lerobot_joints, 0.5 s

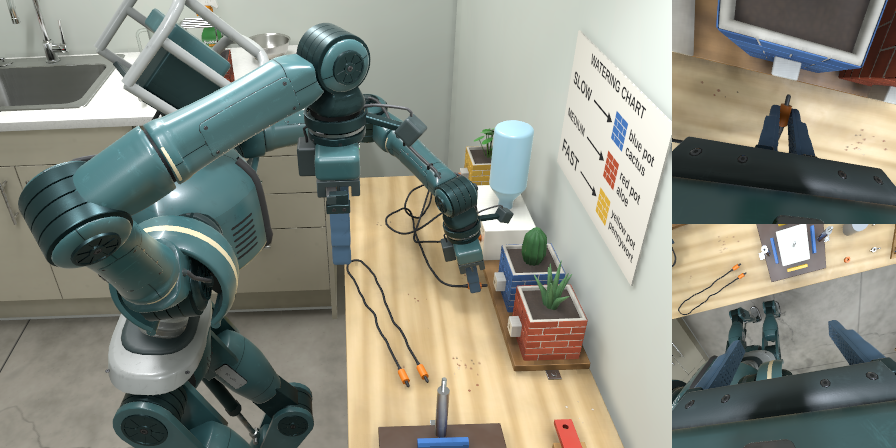R joints 6 140 29 98 -32 106 -151, 296 -293 1300, 0 0 -100, 0 -100 0, 110. L joints 90 19 -98 83 79 -76 66, 547 56 912, 22 0 -97, 0 -100 1, 12. Torso joints 387. Base. Camera 308 -950 1744, -2 83 -56, 100 0 -4
{"right_j1.pos": 6.0, "right_j2.pos": 140.5, "right_j3.pos": 28.6, "right_j4.pos": 98.3, "right_j5.pos": -31.8, "right_j6.pos": 106.2, "right_j7.pos": -151.5, "right_grip.pos": 100, "left_j1.pos": 89.8, "left_j2.pos": 19.5, "left_j3.pos": -98.4, "left_j4.pos": 82.8, "left_j5.pos": 79.1, "left_j6.pos": -75.8, "left_j7.pos": 65.8, "left_grip.pos": 11, "t1.pos": 387.5, "forward.pos": 0.0, "left.pos": 0.0, "turn_left.pos": 0.0}

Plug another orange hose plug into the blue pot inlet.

{"right_j1.pos": 6.0, "right_j2.pos": 140.4, "right_j3.pos": 28.6, "right_j4.pos": 98.3, "right_j5.pos": -31.8, "right_j6.pos": 106.2, "right_j7.pos": -151.5, "right_grip.pos": 100, "left_j1.pos": 89.7, "left_j2.pos": 20.3, "left_j3.pos": -98.3, "left_j4.pos": 81.8, "left_j5.pos": 79.0, "left_j6.pos": -75.4, "left_j7.pos": 63.8, "left_grip.pos": 0, "t1.pos": 387.5, "forward.pos": 0.0, "left.pos": 0.0, "turn_left.pos": 0.0}
